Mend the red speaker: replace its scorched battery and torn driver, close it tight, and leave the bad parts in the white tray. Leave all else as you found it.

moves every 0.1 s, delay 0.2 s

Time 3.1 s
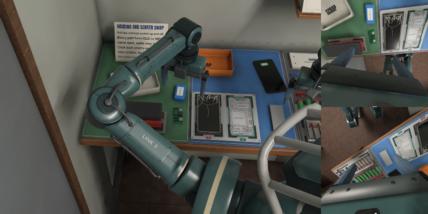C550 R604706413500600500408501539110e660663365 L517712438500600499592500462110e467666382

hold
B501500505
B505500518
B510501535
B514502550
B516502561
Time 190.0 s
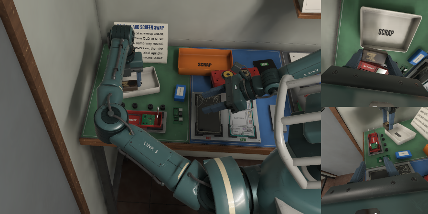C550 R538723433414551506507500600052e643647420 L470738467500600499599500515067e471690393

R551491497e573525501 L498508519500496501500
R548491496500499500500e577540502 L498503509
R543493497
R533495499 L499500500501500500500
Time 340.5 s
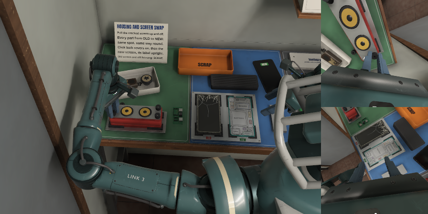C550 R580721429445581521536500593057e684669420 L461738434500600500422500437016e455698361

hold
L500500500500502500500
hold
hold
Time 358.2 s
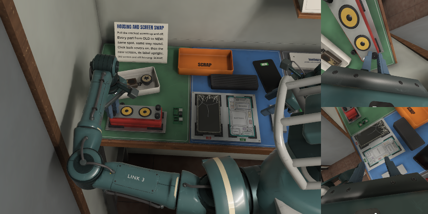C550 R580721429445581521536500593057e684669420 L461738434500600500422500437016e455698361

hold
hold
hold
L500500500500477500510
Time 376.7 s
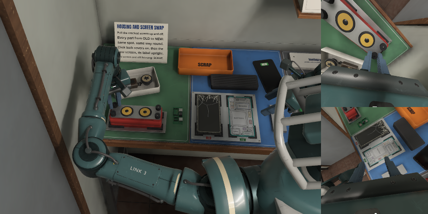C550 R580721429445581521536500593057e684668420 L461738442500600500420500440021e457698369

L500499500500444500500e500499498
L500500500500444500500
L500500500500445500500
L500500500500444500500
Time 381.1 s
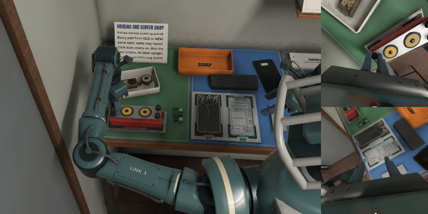C550 R580721429445581521536500593057e684667419 L461738442500600500547500412016e457699369

L500500500500556501500
L500500500500556501500
L500500500501556501500
L500500500500556500500e500498497
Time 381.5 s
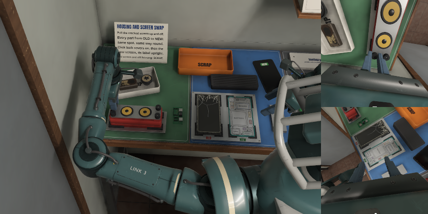C550 R580721429445581521536500593057e684667419 L461738442500600500466500406016e457699369

L500500500500556500500
L500500500500551500500
L500500500500532500500
L500500500500512500500
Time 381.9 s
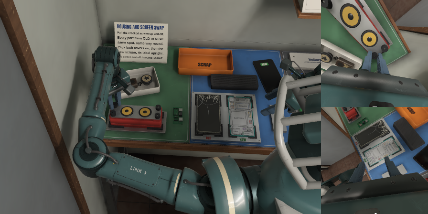C550 R580721429445581521536500593057e684667419 L461738442500600500408500460016e457698369

hold
hold
L500500500500477500510
L500500500501453500505
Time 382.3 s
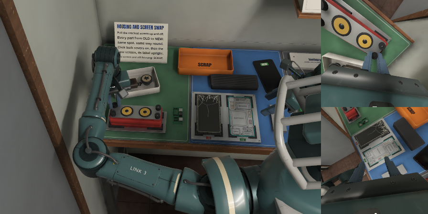C550 R580721429445581521536500593057e684667419 L461738442500600500405500470016e457698369

L500500500501444500500e500497500
L500500500500444500500
L500500500500445500500
L500501500500444499500
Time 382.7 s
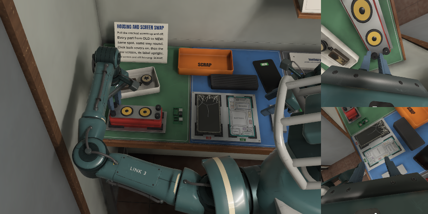C550 R580721429445581521536500593057e684667419 L461738442500600500451500413021e457698369

L500500500500444499500
L500500500500444500500
L500500500500444500500e500498499
L500500500500445500500
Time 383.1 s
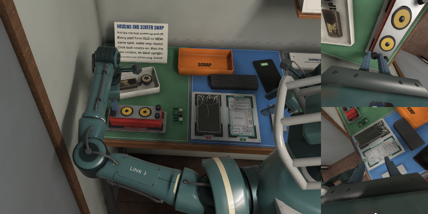C550 R580721429445581521536500593057e684667419 L461738442500600500532500405021e457699369

L500500500500444499500
L500500500500444499500
Re500500499 L500500500500444500500e500498499
L500500500500444500500
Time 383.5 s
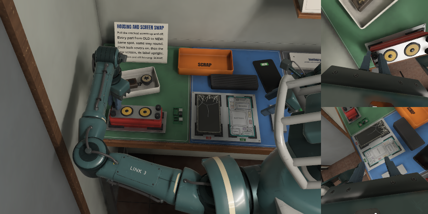C550 R580721429445581521536500593057e684667419 L461738442500600500592500460021e457699369

L500499500500444500500
L500500500500444500500
L500501500500444499500
L500500500501445499500e500497499
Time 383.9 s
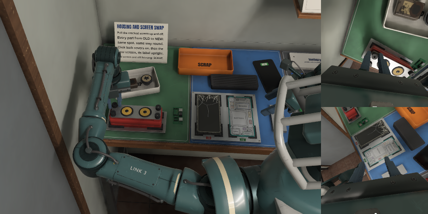C550 R580721429445581521536500593057e684667419 L461738442500600499591501541021e457699369

L500500500500444500500
L500499500500444500500
L500500500500444500500
L500500499500444500500
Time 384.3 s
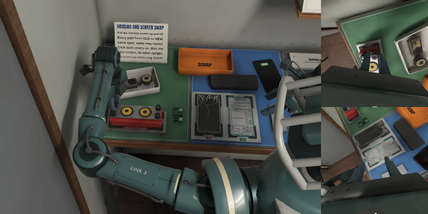C550 R580721429445581521536500593057e684667419 L461738442500600500531500595021e457698369

L500500500500444500500
L500500500501444500500e500497500
L500500500501444500500
L500500500500448499500
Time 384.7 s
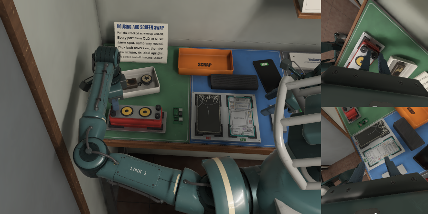C550 R580721429445581521536500593057e684667419 L461738442500600500450500586021e457698369

L500500500500467499500
L500500500500493500490
L500500500500522501500
L500500500500544501500
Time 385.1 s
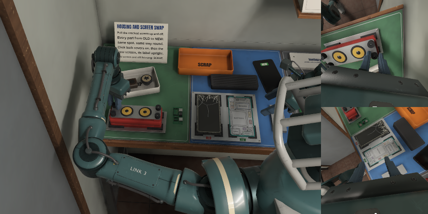C550 R580721429445581521536500593057e684668419 L461738442500600500416500554019e457699369

L500500500500553500500
L500500500500555500500e500497500
L500500500500556500500
L500501500500556500490
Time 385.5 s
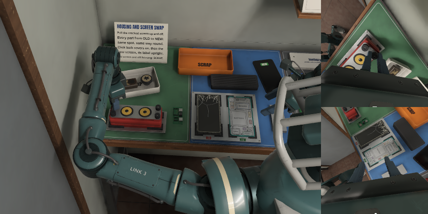C550 R580721429445581521536500593057e684667419 L461738442500600500473500596017e457699369

L500501500500556501500
L500500500500556501500
L500500500500557500500e500498499
Re500503502 L500500500500556500500
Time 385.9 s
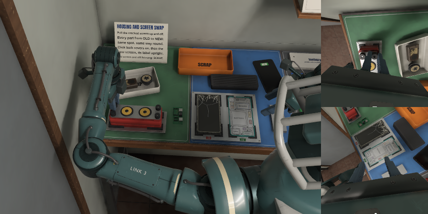C550 R580721429445581521536500593057e684667419 L461738442500600500553500585016e457699369

L500500500500556501500
L500500500500556501500
L500500500500556501500
L500501500500555501500e500499499
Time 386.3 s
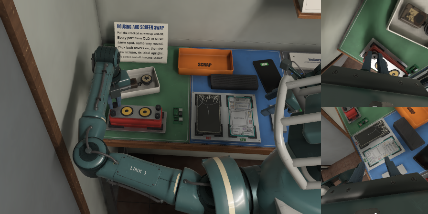C550 R580721429446581521536500593057e684668420 L461738442500600500599500517016e457699369

L500500500500555501500
L500500500500556501500
L500500500500556501500
L500500500500556501500e500499498
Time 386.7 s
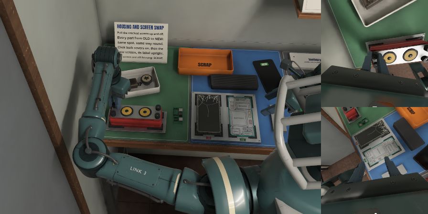C550 R580721429445581521536500593057e684668420 L461738442500600500579500438016e457699369

L500500500500556501500
L500500500500556501500
L500500500501556501500
L500500500501556501500e500497499
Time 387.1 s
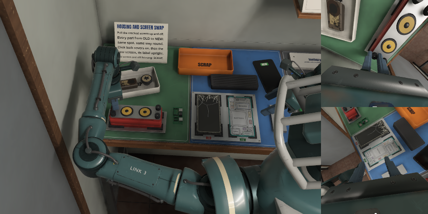C550 R580721429445581521536500593057e684668420 L461738442500600499507499400016e457699369

L500501500500556501500
L500501500500556501500
L500500500500556500500
L500500500500552500500
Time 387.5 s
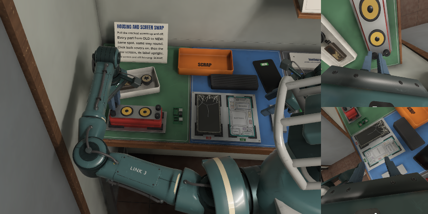C550 R580721429446581521536500593057e684668420 L461738442500600500431500428016e457698369

L500500500500532500500
L500500500500512500500
hold
hold
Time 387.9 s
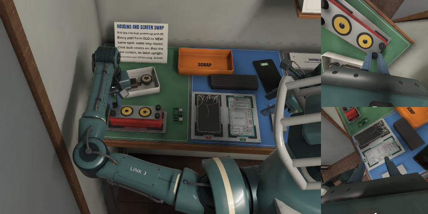C550 R580721429445581521536500593057e684668420 L461738442500600500405500470016e457699369

L500500500500477500510e500497499
L500500500500454500505
L500500500500445500500
L500501500500444500500
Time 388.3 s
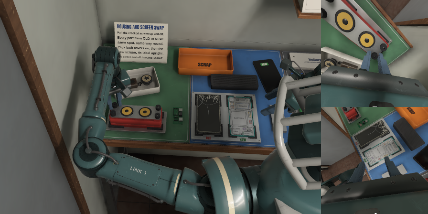C550 R580721429445581521536500593057e684668420 L461738442500600500419500441026e457698369

L500501500500444500500
L500500500500445500500e500499498
L500499500501444500500
L500499500501444500500
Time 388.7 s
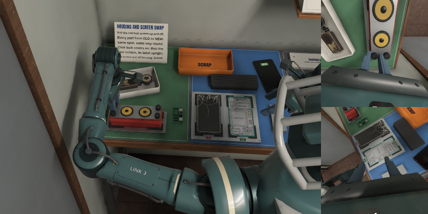C550 R580721429445581521536500593057e684668420 L461739442500600500490500400021e457699369

L500501500500445499500
Re499500500 L500501500500444499500e500498501
L500500500500444500500
L500499500500444500500
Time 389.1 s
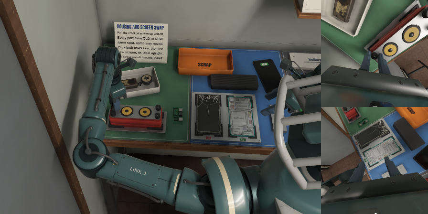C550 R580721429446581521536500593057e684668420 L461739442500600500567500426021e457699369

L500500500500445499500
L500500500500445499500e500499499
L500500500500444500500
L500500500500444500500
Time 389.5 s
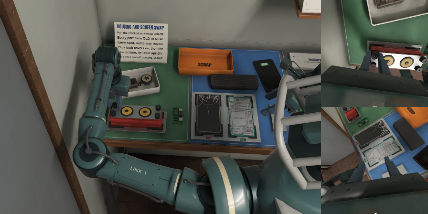C550 R580721429445581521536500593057e684668420 L461738442500600500600500500021e457699369

L500501500500444500500
Re500500499 L500500500500444500500e500498499
L500500500501444500500
L500499500501444499500
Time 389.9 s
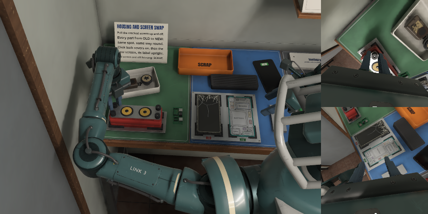C550 R580721429445581521536500593057e684668420 L461739442500600499567501575021e457698369

L500500500500444499500
L500500500500445499500
L500500500500444500500e500499498
L500500500500444500500
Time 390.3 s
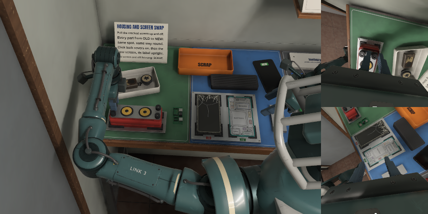C550 R580721429445581521536500593057e684668419 L461738442501600500490500599021e457699369

L500500500500445500500
L500500500500448500500
L500500500500467500500
L500500500500492500490
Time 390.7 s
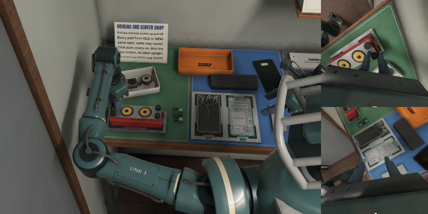C550 R580721429445581521536500593057e684668420 L461738442500600500421500561021e457699369

L500500500500522500500e500497498
L500500500500544500500
L500500500500554500500
L500500500500556500500
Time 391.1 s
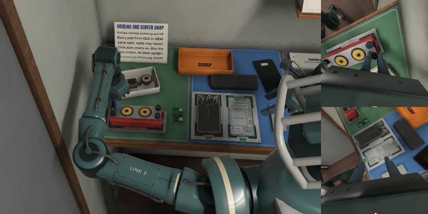C550 R580721429445581521536500593057e684667420 L461738442500600500436500577017e457698369

L500500500500556500490
Re500500499 L500500500500556500500e500498499
L500500500500555500500
L500500500500556501500
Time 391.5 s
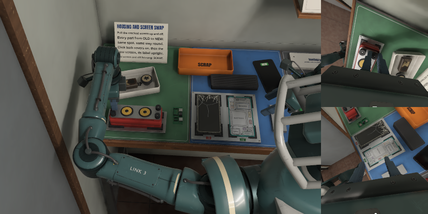C550 R580721429445581521536500593057e684667419 L461738442500600500515500599016e457699369

L500500500500556501500
L500500500500556501500
L500500500500556500500e500498498
L500500500500556501500
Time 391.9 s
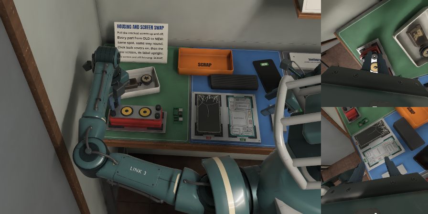C550 R580721429445581521536500593057e684667419 L461739442500600500583500555016e457699369

L500500500500556501500
L500500500500555501500
L500500500500555501500
L500500500500556501500e500498499
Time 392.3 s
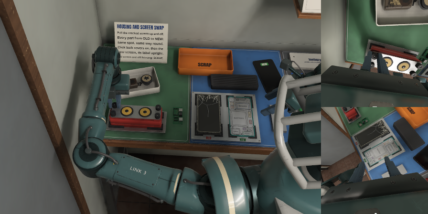C550 R580721429445581521536500593057e684667419 L461739442500600500597500476016e457699369

Re500503501 L500500500500556501500
L500500500500556501500
L500500500500556501500e500499498
L500500500501556501500
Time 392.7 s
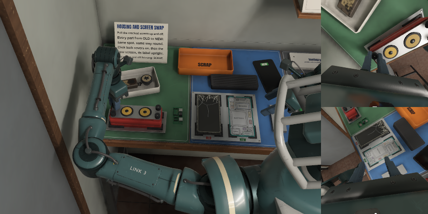C550 R580721429446581521536500593057e684668420 L461739442500600500547499412016e457699369

L500500500501556501500
L500500500500555501500
L500501500500556501500
L500500500500556501500e500498498
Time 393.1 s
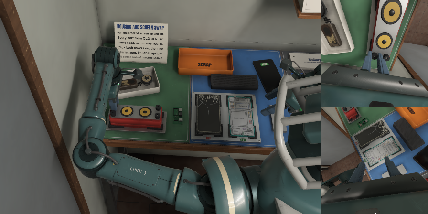C550 R580721429445581521536500593057e684668420 L461739442500600500466500406016e457699369

L500500500501556501500
L500500500500553500500
L500500500500533500500
hold
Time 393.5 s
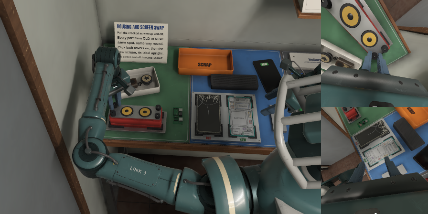C550 R580721429445581521536500593057e684668420 L461739442500600500408500460016e457699369

L500500500
L500500500500500500500
hold
L500500500500496500510
L500500500500477500505
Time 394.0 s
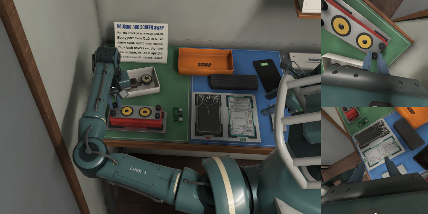C550 R580721429445581521536500593057e684668420 L461739442500600500405500470016e457699369

L500500500500456500500
Re500500499 L500500500500446500500e500497499
L500500500501444500500
L500500500501444500500
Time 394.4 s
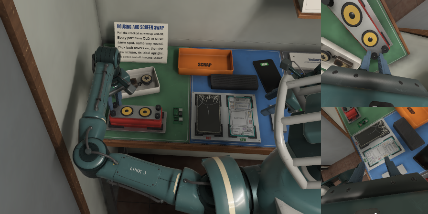C550 R580721429445581521536500593057e684668420 L461739442500600500434500425021e457698369

L500500500500444499500
L500500500500444499500
L500500500500444500500e500499499
L500500500500445500500
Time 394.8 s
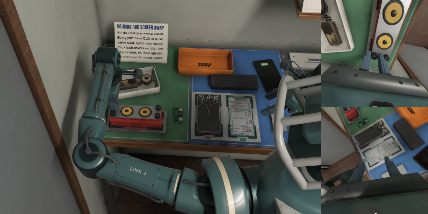C550 R580721429445581521536500593057e684668419 L461739442500600500512500401021e457699369

L500500500500445500500
L500500500500445499500
L500500500500444499500e501498501
L500500500500444500500
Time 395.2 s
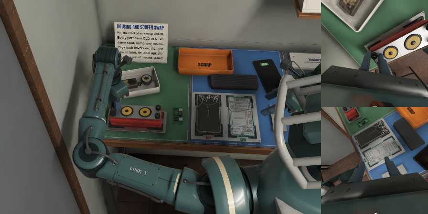C550 R580721429445581521536500593057e684667420 L461739442500600500581500441021e457699369

L500500500500444500500
L500500500500444499500
L500500500500445499500
L500500500500445500500e500497499
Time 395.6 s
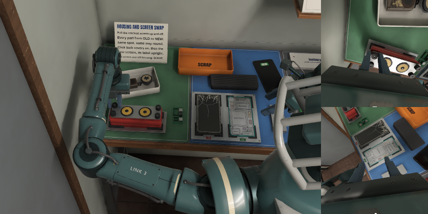C550 R580721429446581521536500593057e684668419 L461739442500600500598500522021e457699369

L500500500500444500500
L500500500500444500500
L500501500500445500500
L500500500501444500500
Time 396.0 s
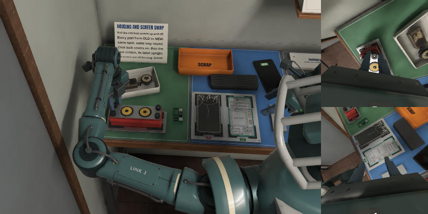C550 R580721429445581521536500593057e684668420 L461739442500600499550500587021e457699369

L500500500501445500500e500498499
L500500500500444499500
L500499500500448499500
L500500500500467500500
